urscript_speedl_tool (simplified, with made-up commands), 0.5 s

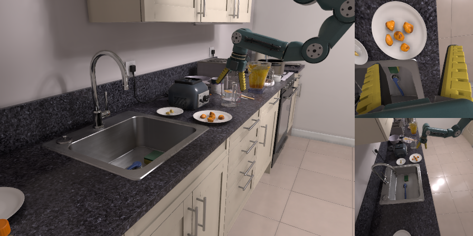R 245 280 1232, -17 98 10, 87 20 -45, 92. Base. Camera 459, 0 33 94, 100 1 0

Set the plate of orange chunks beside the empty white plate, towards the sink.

speedl(in_tool([0.009, 0.079, 0.167, 0.62, 0.03, 0.12]), a=5)
rq_move(0)
set_base([0.000, 0.000, 0.000])
